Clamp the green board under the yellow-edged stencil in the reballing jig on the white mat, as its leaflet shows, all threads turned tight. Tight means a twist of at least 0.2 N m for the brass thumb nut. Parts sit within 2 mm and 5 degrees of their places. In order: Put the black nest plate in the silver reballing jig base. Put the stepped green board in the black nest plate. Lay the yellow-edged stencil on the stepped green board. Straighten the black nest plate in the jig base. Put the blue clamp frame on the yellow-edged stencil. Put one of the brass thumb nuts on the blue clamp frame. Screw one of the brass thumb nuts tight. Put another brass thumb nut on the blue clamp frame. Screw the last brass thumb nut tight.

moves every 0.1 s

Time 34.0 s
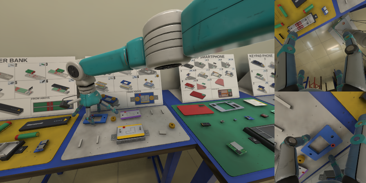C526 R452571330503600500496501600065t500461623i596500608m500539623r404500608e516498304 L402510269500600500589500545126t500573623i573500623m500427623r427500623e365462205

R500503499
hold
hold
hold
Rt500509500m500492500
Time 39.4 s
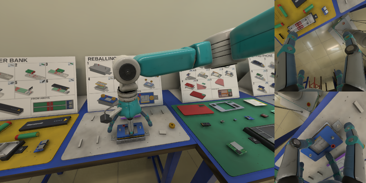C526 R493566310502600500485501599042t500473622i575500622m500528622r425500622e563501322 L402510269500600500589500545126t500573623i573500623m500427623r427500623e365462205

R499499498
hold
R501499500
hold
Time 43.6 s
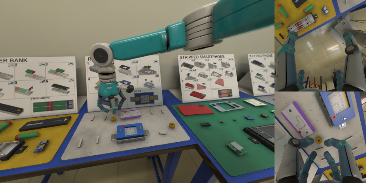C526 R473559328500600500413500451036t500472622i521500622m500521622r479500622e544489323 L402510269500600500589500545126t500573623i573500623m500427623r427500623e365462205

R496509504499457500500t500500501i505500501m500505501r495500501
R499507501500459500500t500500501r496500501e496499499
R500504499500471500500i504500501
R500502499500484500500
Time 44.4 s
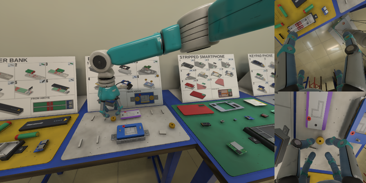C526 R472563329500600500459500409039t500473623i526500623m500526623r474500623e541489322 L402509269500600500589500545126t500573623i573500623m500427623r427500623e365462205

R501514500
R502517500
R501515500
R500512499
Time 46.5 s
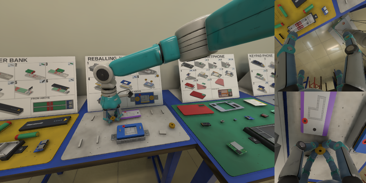C526 R472573329499600500459499409019t500485622i515500622m500518622r482500623e540495320 L402509269500600500589500545126t500573623i573500623m500427623r427500623e365462205

R500496500i483500491
R500492500
R500488499
R501486499500498500500
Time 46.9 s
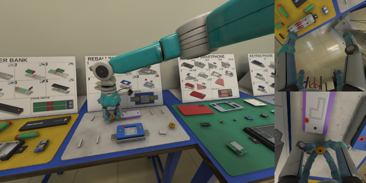C526 R472570329499600500459499409019t500485622i515500622m500518622r482500623e541494320 L402509269500600500589500545126t500573623i573500623m500427623r427500623e365462205

R501481498500487500500
R502476496500475500500
R505472489500463500500e508481507
R510471481500455500500e512479508
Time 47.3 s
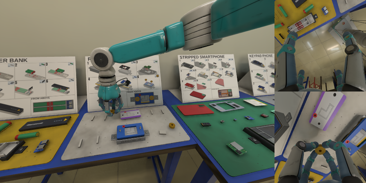C526 R473561327499600500493500400019t500485622i515500622m500518622r482500623e543488323 L401510269500600500589500545126t500573623i573500623m500427623r427500623e365462205

R516479473500451500500e516482508
R519489468500450500500
R518495469500451500500
R515498472500451500500
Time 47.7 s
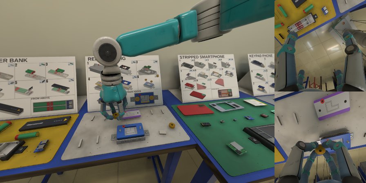C526 R481555313499600500570501429019t500485622i515500622m500518622r482500623e550482325 L402510269500600500589500545126t500573623i573500623m500427623r427500623e365462205

R511500479499451499500
R508500486499453499500i484501492m499481490r520501489
R504502492499466500500
R502503497500482500500
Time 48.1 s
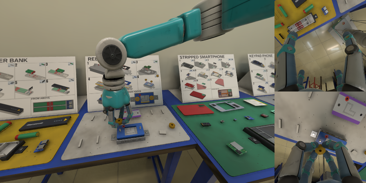C526 R483557308500600499598500480019t500485622i515500622m500518622r483500623e551481326 L402510269500600500589500545126t500573623i573500623m500427623r427500623e365462205

R501501499500492500500i484501491m499481490r520501489
R500499499i484501492m499481490r520501489
Ri484501492m499481490r520501489
Ri484501492m499481490r520501489
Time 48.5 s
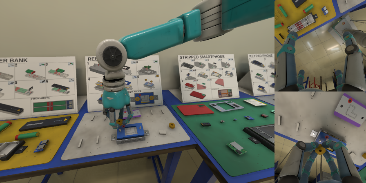C526 R484557308500600499599500484019t500485622i515500622m500518622r483500623e551481326 L402510269500600500589500545126t500573623i573500623m500427623r427500623e365462205

R500500499500498500500i484501492m498481490r520501489
R499506499500483500500i484501492m498481490r520501489
R499511500500470500500i484501492m498481490r520501489e496501499
R500511500500478500500t500511495i484501492m498481490r520501489
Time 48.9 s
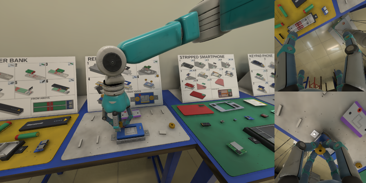C526 R483560308500600499600500508019t500485622i515500622m500518622r483500623e550482325 L402510269500600500589500545126t500573623i573500623m500427623r427500623e365462205

R500509500i484501492m498481490r520501489
R501506499i484501492m498481490r520501489
R500503500i484501491m498481490r520501489
R499501499i484501491m498481490r520501489
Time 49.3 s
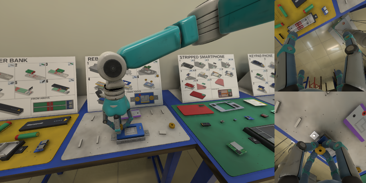C526 R483564308500600499599500514019t500485623i515500622m500518622r483500623e549484325 L401510269500600500589500545126t500573623i573500623m500427623r427500623e365462205

R500500498i484501491m498481490r520501489
R501500499i484502492m498481490r520501489
Ri484502492m498481490r520502489
R501500500i484502492m498481490r520502489
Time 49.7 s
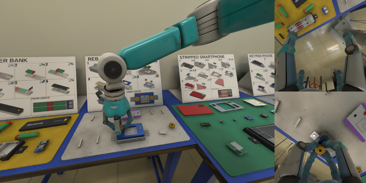C526 R483564308500600499599500514019t500485623i515500623m500518622r483500623e549484325 L402510269500600500589500545126t500573623i573500623m500427623r427500623e365462205

Ri484502492m498481490r520502489
R500500499i484502492m498481490r520502489
R500500499i484502492m498481490r520502489
R500500499i484502491m498481490r520502489
Ri484502491m497481490r520502489
Ri484502491m497481489r520502488
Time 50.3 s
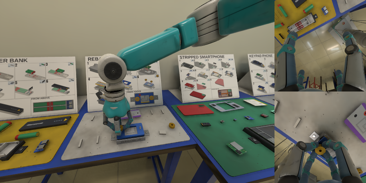C526 R483565308500600499599500514019t500485623i515500622m500518622r483500623e549485325 L402510269500600500589500545126t500573623i573500623m500427623r427500623e365462205

Ri484502492m497481490r520502489
R500499499500504500500i484502492m497481490r519502489
R501499500500524500500i484502492m497481490r519502489
R502499500501546501500i484502492m497481490r520502489
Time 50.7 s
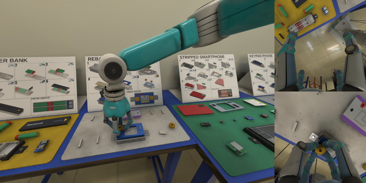C526 R483565308499600499599501489019t500485623i515500623m500518622r483500622e550485325 L402510269500600500589500545126t500573623i573500623m500427623r427500623e365462205

R502500500501557500500i484502492m497481490r520502489
R502500500501559500500i484502492m497481490r520502489
R502500499501559500500i484502492m497481490r520502489
R502499499500559500500i484502492m497481490r520502489
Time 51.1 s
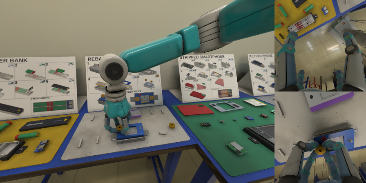C526 R484565308499600501554501416019t500485623i515500623m500518622r483500622e552490324 L402510269500600500589500545126t500573623i573500623m500427623r427500623e365462205

R502500499500559500500i484502492m497481490r520502489
R502500499500559500500t499511494i484502492m497481490r520502489e502509498
R502499498500559500500t499511494i485502492m497481490r520502489
R501500498500558499500t499511494i485502492m497481490r520502489
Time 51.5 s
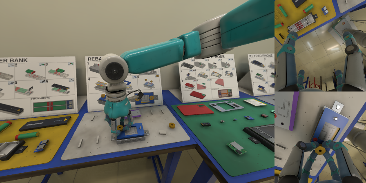C526 R484565308499600500479500402019t500485623i515500623m500518622r483500622e554494323 L402510269500600500589500545126t500573623i573500623m500427623r427500623e365462205

R501500498500559499500i485502492m497481489r520502489
R501499498501559500500i485502492m497481489r520502489
R501500498501559500500i485502492m497481490r520502489
R500500498500559500500t499510494i485502492m497482490r520502489
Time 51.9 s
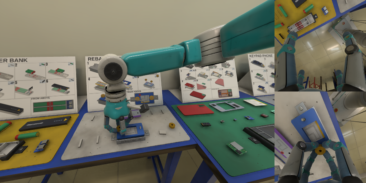C526 R484565308500600500406500466019t500485622i515500623m500518622r483500622e555500322 L402510269500600500589500545126t500573623i573500623m500427623r427500623e365462205

R500499498500559500500t499510494i485502492m497481490r520502489
R500499498501558500500i485502492m497481490r520502489
R500500498501559500500t499510495i485502492m497481490r520502489
R499499498500559500500t499510495i485503492m497481490r520502489e501514493
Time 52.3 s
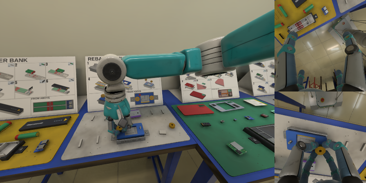C526 R484565307500600500415500552019t500485622i515500623m500518622r483500622e556506319 L402510269500600500589500545126t500573623i573500623m500427623r427500623e365462205

R499499499500559500500t499510495i485503492m497481490r520502489
R499499499501559500500t499510495i485503492m497481490r520502489
R499499499501559500500t499510495i485503492m497481490r520502489
R499499499500559501500t499510495i485503492m497481490r520502489
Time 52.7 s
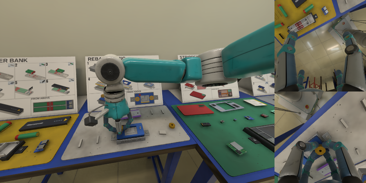C526 R483565308500600499487501599019t500485622i515500623m500518622r483500622e556513315 L402510269500600500589500545126t500573623i573500623m500427623r427500623e365462205

R500499499500558501500t499510495i485503492m497481490r520503489
R500499499501558500500t499510495i485503492m497481490r520503489e499516489
R500499500501558500500t499510495i485503492m497481490r520503488
R500499500500555500500t499510495i485503492m497481490r520503488
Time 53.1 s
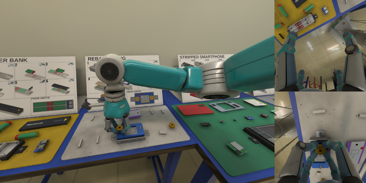C526 R483565308499600499560501580019t500485622i515500623m500518622r483500622e556521310 L402510269500600500589500545126t500573623i573500623m500427623r427500623e365462205

R500499499500535500500t499510495i485503492m497481490r520503489
Rt499510495i485503492m497481490r519503489
Rt499510495i485503492m497481490r520503489
Rt499510495i485503492m497481490r520503489
R500499499t499508496i488502494m497486493r515502492
R501499499t500503499i496501498m499495498r505501498
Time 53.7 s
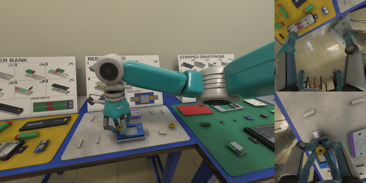C526 R483565308499600499582501557019t500485622i515500623m500518622r483500622e555524307 L402509269500600500589500545126t500573623i573500623m500427623r427500623e365462205

R502499499500497500500t500499500i501500500m500501500r499500500
R502499499500490500500t500498500i502500500m500502500r498500500
R502499500500482500500t500497500i502500500m500503500r497500500
R501499500500465500500i502500500r497500500
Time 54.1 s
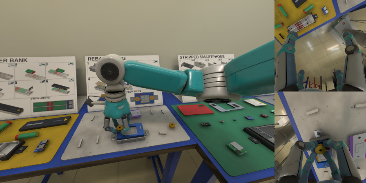C526 R484565308499600499572501569025t500482623i519500623m500520622r481500622e556523308 L402510269500600500589500545126t500573623i573500623m500427623r427500623e365462205

R501499500500450500500m500501500r499500500e502482514
R500498500500443500500m500499500
R500498499499441500500
R501499499499442500500t500499500i502500500
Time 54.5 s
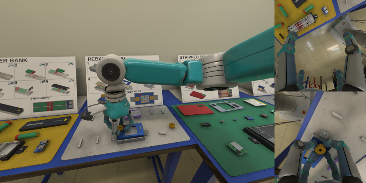C526 R484565308500600499498501600026t500481623i520500623m500521622r480500622e556515314 L401510269500600500589500545126t500573623i573500623m500427623r427500623e365462205

R501499500500442500500t500498500m500501500r499500500
R500498500500441500500t500497500r499500501
R500498499499441500500i501500500m500501501e497481510
R501499499499441500500r499500501
